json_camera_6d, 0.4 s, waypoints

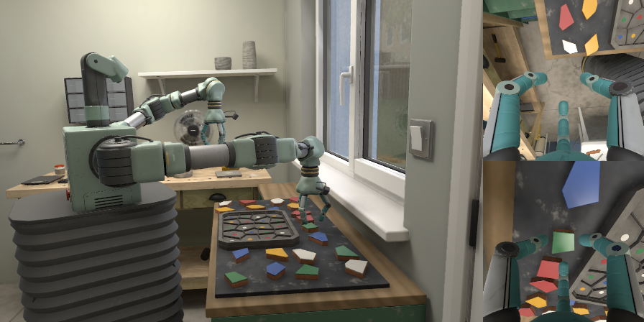R 239 196 1213, 3 99 16, -99 1 13, 56, tips 0 -36 147, 31 18 146, -31 18 146. L -111 -77 1528, 4 99 16, 47 12 -87, 59, tips 0 38 147, 33 -19 147, -32 -19 147. Base. Camera 456, -4 -99 -16
{"right": {"position": [0.239, 0.196, 1.213], "rotation": [-0.126, 0.161, -0.979, -0.991, 0.014, 0.129], "gripper": 0.056, "thumb": [0.000, -0.036, 0.147], "index": [0.031, 0.018, 0.146], "middle": [-0.031, 0.018, 0.146]}, "left": {"position": [-0.111, -0.077, 1.528], "rotation": [0.881, -0.105, 0.461, 0.471, 0.123, -0.874], "gripper": 0.059, "thumb": [0.000, 0.038, 0.147], "index": [0.033, -0.019, 0.147], "middle": [-0.032, -0.019, 0.147]}, "base": [0.000, 0.000, 0.000]}

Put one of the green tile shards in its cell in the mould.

{"right": {"position": [0.240, 0.226, 1.219], "rotation": [-0.125, 0.161, -0.979, -0.992, 0.013, 0.129], "gripper": 0.056, "thumb": [0.000, -0.035, 0.147], "index": [0.031, 0.018, 0.147], "middle": [-0.031, 0.018, 0.147]}, "left": {"position": [-0.111, -0.077, 1.528], "rotation": [0.881, -0.106, 0.460, 0.471, 0.123, -0.873], "gripper": 0.060, "thumb": [0.000, 0.038, 0.147], "index": [0.033, -0.019, 0.147], "middle": [-0.033, -0.019, 0.147]}, "base": [0.000, 0.000, 0.000]}
